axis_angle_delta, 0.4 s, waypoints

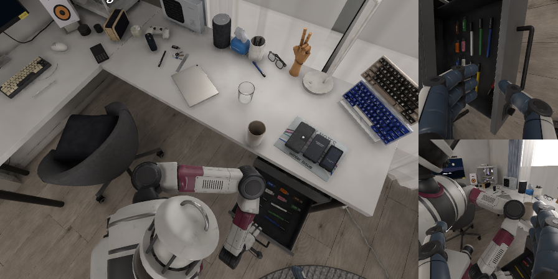R 496 -110 648, -28 96 -7, 96 29 1, 126, tips 0 -75 145, 23 74 147, 0 74 147, -23 74 147. L 547 13 148, 57 28 -77, -56 -56 -61, 31, tips 0 25 145, 23 -24 147, 0 -24 146, -23 -24 147. Camera 410 40 1250, 2 41 -91, 98 -20 -7

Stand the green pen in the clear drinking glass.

right position: 0.0 0.0 0.0; rotation: -0.98 -0.12 0.16 0.1
left position: 1.6 1.5 2.1; rotation: 0.68 -0.70 0.22 1.1; gripper: 3.6; thumb: 0.0 0.3 0.0; index: 0.0 -0.1 0.0; middle: 0.0 -0.1 0.0; ring: 0.0 -0.2 0.0
